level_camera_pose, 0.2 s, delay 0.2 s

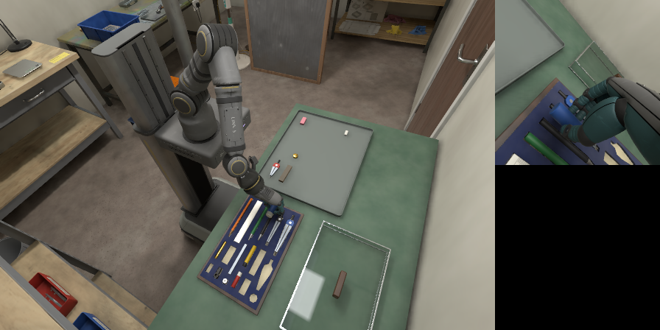R 4 736 388, 0 100 0, 86 0 -51, 16, tips 13 24 104, 18 53 105, 3 53 105. Base. Camera 799, -8 79 61, 99 11 0
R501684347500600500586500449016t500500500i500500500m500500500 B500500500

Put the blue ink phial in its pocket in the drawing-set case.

R479684328500600500586500449001t501506498i500497499m500498500
